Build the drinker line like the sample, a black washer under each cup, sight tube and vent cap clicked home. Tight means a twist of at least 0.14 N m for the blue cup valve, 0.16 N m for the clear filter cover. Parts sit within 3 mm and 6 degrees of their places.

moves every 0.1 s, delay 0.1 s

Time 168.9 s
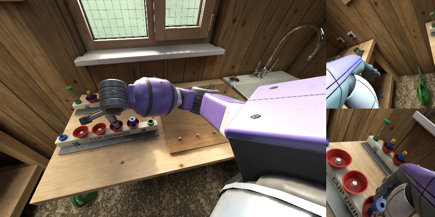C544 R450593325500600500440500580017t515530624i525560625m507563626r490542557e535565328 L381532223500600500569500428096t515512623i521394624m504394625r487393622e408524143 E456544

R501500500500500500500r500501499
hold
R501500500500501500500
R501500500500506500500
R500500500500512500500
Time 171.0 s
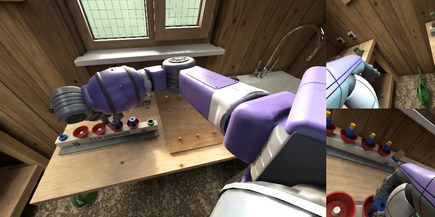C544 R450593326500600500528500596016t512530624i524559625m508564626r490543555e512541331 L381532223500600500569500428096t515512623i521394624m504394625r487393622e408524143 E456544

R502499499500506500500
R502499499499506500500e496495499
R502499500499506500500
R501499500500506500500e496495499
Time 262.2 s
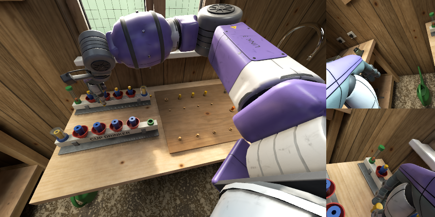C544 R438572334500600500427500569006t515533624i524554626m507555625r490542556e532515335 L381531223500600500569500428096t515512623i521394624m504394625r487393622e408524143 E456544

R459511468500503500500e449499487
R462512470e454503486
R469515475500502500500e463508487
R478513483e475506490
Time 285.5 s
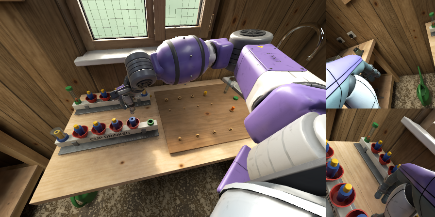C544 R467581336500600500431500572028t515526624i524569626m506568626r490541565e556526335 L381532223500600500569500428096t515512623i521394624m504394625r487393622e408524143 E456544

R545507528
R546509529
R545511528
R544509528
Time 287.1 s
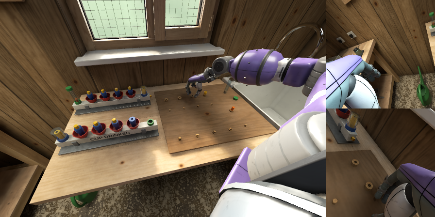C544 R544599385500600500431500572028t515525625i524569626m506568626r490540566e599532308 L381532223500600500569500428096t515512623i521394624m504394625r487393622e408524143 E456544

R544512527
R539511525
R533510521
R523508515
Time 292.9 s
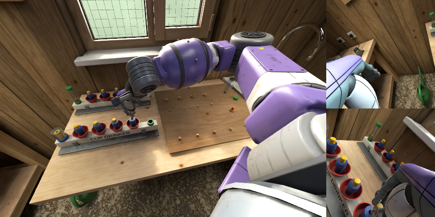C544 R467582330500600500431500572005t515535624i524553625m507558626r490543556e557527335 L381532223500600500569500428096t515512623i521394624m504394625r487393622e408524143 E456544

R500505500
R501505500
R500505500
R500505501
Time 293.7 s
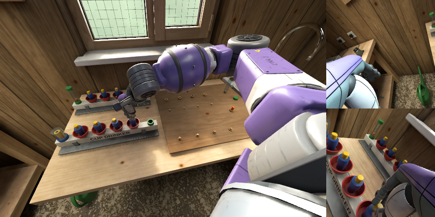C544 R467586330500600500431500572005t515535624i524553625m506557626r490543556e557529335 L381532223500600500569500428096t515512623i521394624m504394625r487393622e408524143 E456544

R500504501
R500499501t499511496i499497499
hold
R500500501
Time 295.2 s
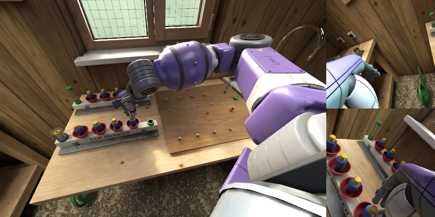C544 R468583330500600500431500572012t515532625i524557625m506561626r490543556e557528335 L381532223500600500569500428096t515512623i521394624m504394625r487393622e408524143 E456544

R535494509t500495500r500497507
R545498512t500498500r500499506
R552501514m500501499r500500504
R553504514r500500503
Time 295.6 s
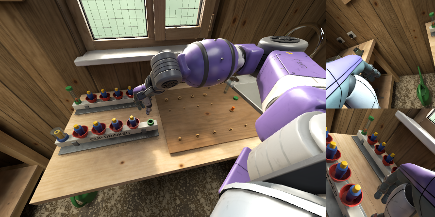C544 R484581334500600500431500572028t515525625i524568625m506569626r490540563e573528329 L381532223500600500569500428096t515512623i521394624m504394625r487393622e408524143 E456544

R553506514r500500502
R554507514
R555508515e543505454
R554509515e535506454
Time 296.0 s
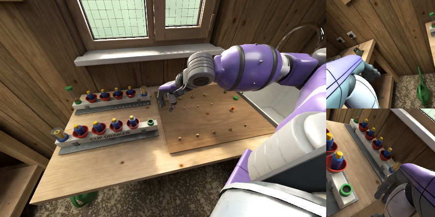C544 R507583341500600500431500572028t515525625i524568625m506569625r490540566e596530312 L381532223500600500569500428096t515512623i521394624m504394625r487393622e408524143 E456544

R553510515e529504455
R553510514e523500458
R554510514e517500462
R553511514e514498466
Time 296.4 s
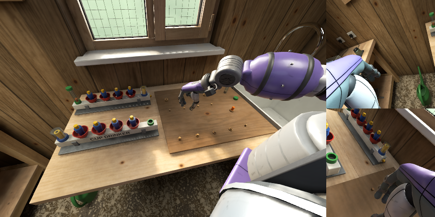C544 R530587347500600500431500572028t515525625i524568625m506569625r490540566e609532292 L381532223500600500569500428096t515512623i521394624m504394625r487393622e408525143 E456544

R553511515e510499472
R553511515e508500476
R553512514e505503481
R553513514e503506486
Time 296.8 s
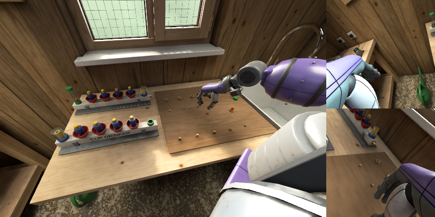C544 R553593353500600500431500572028t515525625i524568625m506569625r490540566e614532279 L381532223500600500569500428096t515512623i521394624m504394625r487393622e408524143 E456544

R552512514e502507490
R553512514e501509494
R551513514e499514500
R550515514
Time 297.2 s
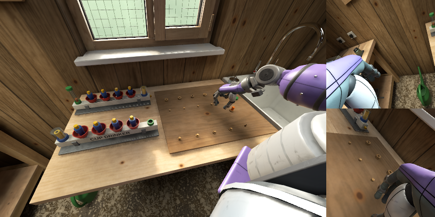C544 R576598360500600500431500572028t515525625i524568625m506569625r490540566e615535275 L381532223500600500569500428096t515512623i521394624m504394625r487393622e408524143 E456544

R545516512
R538516510
R524515507
R513514504
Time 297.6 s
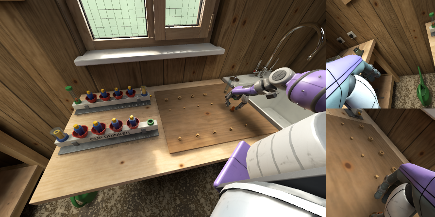C544 R594604364500600500431500572028t515525625i524568625m506569625r490540566e614540277 L381531223500600500569500428096t515512623i521394624m504394625r487393622e408524143 E456544

R505508502
hold
hold
Rt500503500i499497500m500498500
Rt500506500i499495500m500496500
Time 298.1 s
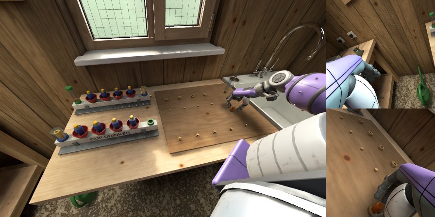C544 R596607365500600500431500572028t515525625i524568625m506569625r490540566e613542278 L381531223500600500569500428096t515512623i521394624m504394625r487393622e408524143 E456544

Ri500495500m500496500
Rt500505500i500495500m500496500
Rt500505500i500495500m500496500
Rt500505500i500495500m500496500
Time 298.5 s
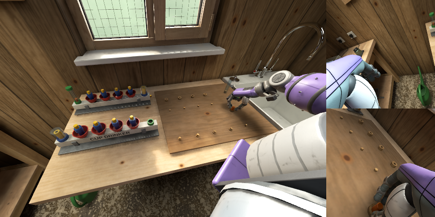C544 R596607365500600500431500572017t515531625i524563625m506564625r490540566e613542278 L381531223500600500569500428096t515512623i521394624m504394625r487393622e408524143 E456544

Rt500505500i500494500m500496500
Rt500505500i500494500m500496500
Rt500505500i500494500m500496500
Rt500500499i500499499m500495500
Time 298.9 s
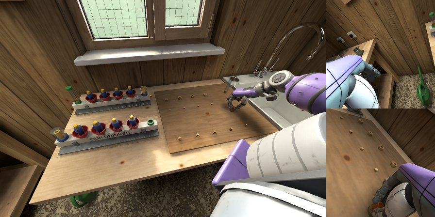C544 R596607365500600500431500572007t515536625i524557626m506560625r490540566e614542278 L381531223500600500569500428096t515512623i521394624m504394625r487393622e408524143 E456544

Rt500504499i499497499m500499500
R500501500t501509497i499496498m500498498r500500499
Rt501512496i499495498r500500497
Rt501511497m500497498
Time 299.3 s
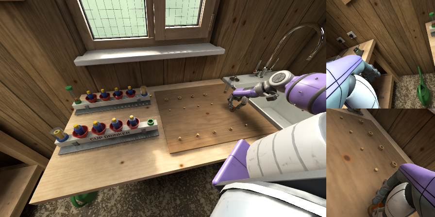C544 R596607365500600500431500572005t515536625i524555626m506558625r490540566e614542278 L381531223500600500569500428096t515512623i521394624m504394625r487393622e408524143 E456544

R500499500r500500497
R500492500t501508498r500500497
R499484500
R493480498m500495498r500500497
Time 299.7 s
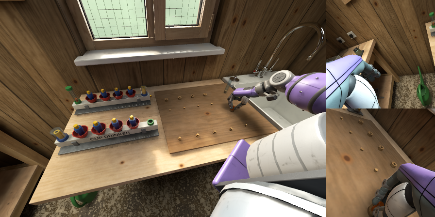C544 R596606365500600500431500572004t515538625i524555625m506559625r490540562e614541278 L381531223500600500569500428096t515512623i521394624m504394625r487393622e408524143 E456544

R484480496
R471483492r500501497
R460485489
R454488487t502509497e502490495
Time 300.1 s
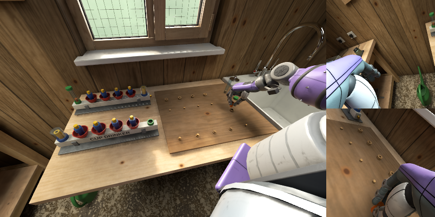C544 R589597363500600500431500572004t515538625i524554625m506559625r490541559e615537275 L381531223500600500569500428096t515512623i521394624m504394625r487393622e408524143 E456544

R450490486t502510497i499495499r500501499e501491498
R449492486t502511496i498494498m500494497r500501499e500489503
R449493486t502512496e499490507
R449493486r500501499e497492512
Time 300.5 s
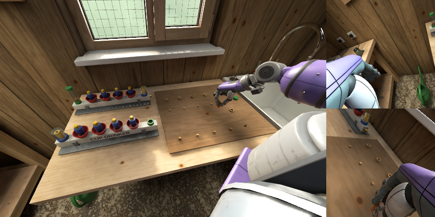C544 R568593357501600500431500572003t515538624i524554626m506559625r490542557e615532275 L381532223500600500569500428096t515512623i521394624m504394625r487393622e408524143 E456544

R449494486m500494498e497494514
R450495486e495497519
R448495486e493499524
R449496486e490502528
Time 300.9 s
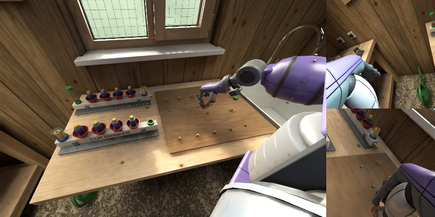C544 R546591351501600500431500572003t515538624i524554625m506559625r490543556e614530281 L381532223500600500569500428096t515512623i521394624m504394625r487393622e408524143 E456544

R449496486e486504533
R448496485e483503537
R449496486e477502541
R449498486
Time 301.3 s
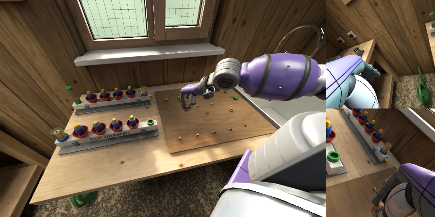C544 R524589345500600500431500572003t515538624i524554625m506559625r490543556e608531295 L381532223500600500569500428096t515512623i521394624m504394625r487393622e408524143 E456544

R448498485
R448499485
R451501487
R457503488
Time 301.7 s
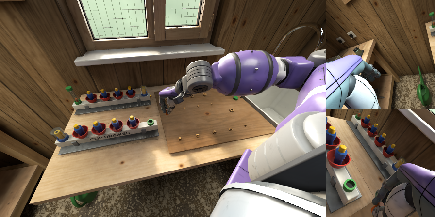C544 R502588338500600500431500572003t515538624i524554625m506559625r490543556e594531314 L381532223500600500569500428096t515512623i521394624m504394625r487393622e408524143 E456544

R466505490
R479508494
R490509497
R496506499
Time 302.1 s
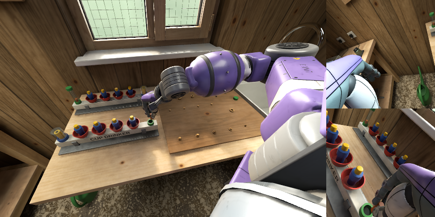C544 R487590334500600500431500572003t515538624i524554625m506559625r490543556e579531326 L381532223500600500569500428096t515512623i521394624m504394625r487393622e408524143 E456544

hold
hold
hold
R501500500
R501502499
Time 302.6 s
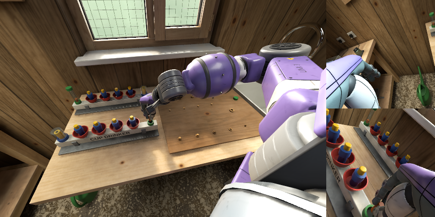C544 R486592334500600500431500572003t515538624i524554625m506559625r490543556e577532327 L381532223500600500569500428096t515512623i521394624m504394625r487393622e408524143 E456544

R501504498
R500505499
R500505500
R500505500
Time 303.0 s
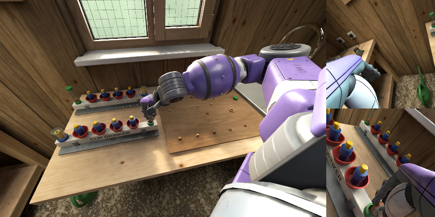C544 R486593333500600500431500572003t515538624i524554625m506559625r490543556e577532327 L381532223500600500569500428096t515512623i521394624m504394625r487393622e408524143 E456544

R500504500
R500505500
R500505500
R500505500
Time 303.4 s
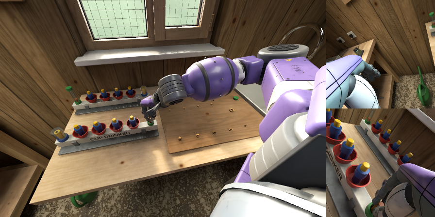C544 R486595333500600500431500572003t515538624i524554625m506559625r490543556e577533327 L381532223500600500569500428096t515512623i521394624m504394625r487393622e408524143 E456544

R500503500
R500502500
hold
hold
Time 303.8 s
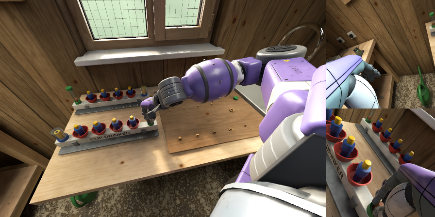C544 R486597333500600500431500572003t515538624i524554625m506559625r490543556e577533327 L381532223500600500569500428096t515512623i521394624m504394625r487393622e408524143 E456544

R500500500t501509498i499496499m500495498
R500499500t500503499i500499499m500498499
Rt500499500i500501500m500501500
R500498500t500499500i500501500
R500492500t500498500i500502500m500502500
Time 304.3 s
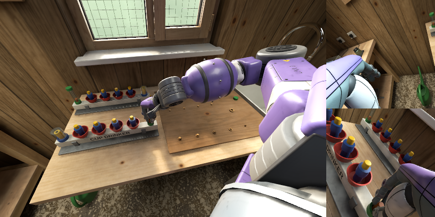C544 R486597333500600500431500572006t515537625i524556625m506560625r490543556e577533327 L381532223500600500569500428096t515512623i521394624m504394625r487393622e408524143 E456544

R502484501t500498500i500503500m500503500
R507480505500501500500t500494500i500508500m500506500r500499501
R514481509500502500500t500489500i500512500m500511500r500499505
R525483516500504500500t500487500i500513500m500512500r500499505
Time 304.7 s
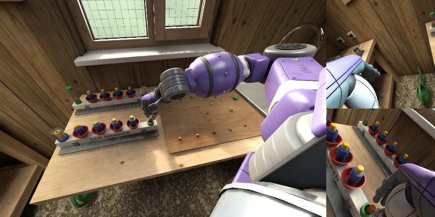C544 R488590335500600500431500573015t515533625i524561626m506564625r490542557e579532326 L381532223500600500569500428096t515512623i521394624m504394625r487393622e408524143 E456544

R536484522500506500500m500507500r500499505
R542485526500506500500m500502500r500499505
R544487527500506500500r500499505
R545488529500507500500e528504470 Le500500500
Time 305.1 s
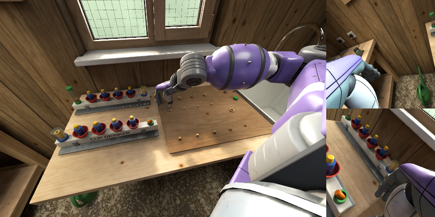C544 R503583344500600500437500578036t515522625i524572626m506573625r490541563e592530316 L381532223500600500569500428096t515512623i521394624m504394625r487393622e408524143 E456544

R544489528500507500500
R545489529500507500500
R546491529500507499500
R546491529500508499500
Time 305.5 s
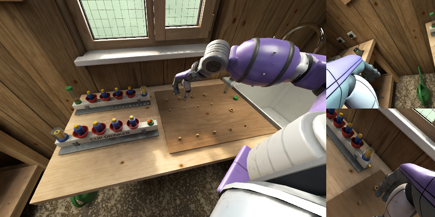C544 R523578357500600500446500584036t514521625i524572626m506573625r490541566e603531303 L381532223500600500569500428096t515512623i521394624m504394625r487393622e408524143 E456544

R545491528500508500500e509505485
R545491529500507500500
R544492528500507500500
R546494529500507499500
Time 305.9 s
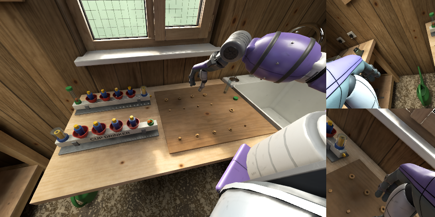C544 R542575369499600499455500589036t514521625i524572626m506573625r490541566e607533296 L381532223500600500569500428096t515512623i521394624m504394625r487393622e408524143 E456544

R546494529501507499500e501502498
R545495529501507500500e500504500
R545497529500507500500
R545499528500507499500
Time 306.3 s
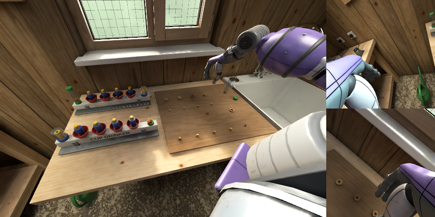C544 R562572382499600500465500594036t515521625i524572626m506573625r490541566e608533295 L381532223500600500569500428096t515512623i521394624m504394625r487393622e408525143 E456544

R545501528501507499500
R545504528501507500500
R545509528500507499500e492501513
R543515527500507499500e490502517
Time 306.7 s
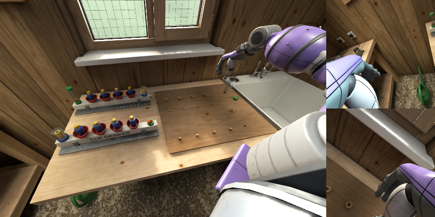C544 R582574394499600499475500597036t515521625i524572626m506573625r490541566e606532298 L381532223500600500569500428096t515512623i521394624m504394625r487393622e408524143 E456544

R540522526501507500500
R534531523501506500500
R529539519500505499500
R519539513
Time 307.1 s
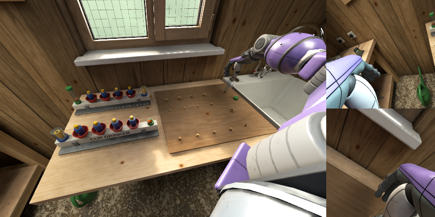C544 R598584404499600499484501599036t515521625i524572626m506573625r490541566e601532306 L381532223500600500569500428096t515512623i521394624m504394625r487393622e408524143 E456544

R511536507501502499500
R506528503
R503520501
R500510501
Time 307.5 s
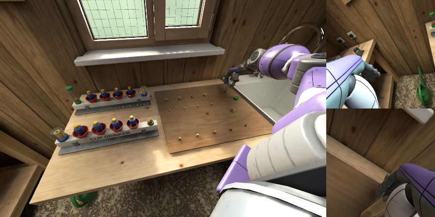C544 R603598407500600500486500599036t515521625i524572626m506573625r490541566e595533313 L381532223500600500569500428096t515512623i521394624m504394625r487393622e408524143 E456544

R500504500
hold
hold
Rt500507500i500494500m500495500
hold
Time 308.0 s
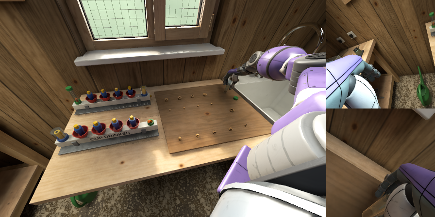C544 R603600407500600500486500599036t515521625i524572626m506573625r490541566e594533314 L381532223500600500569500428096t515512623i521394624m504394625r487393622e408524143 E456544

Rt500507500i500494500m500495500
Rt500506500i499494500m500495500
Rt500505500i500494500m500495500
Rt500505500i500494500m500495500
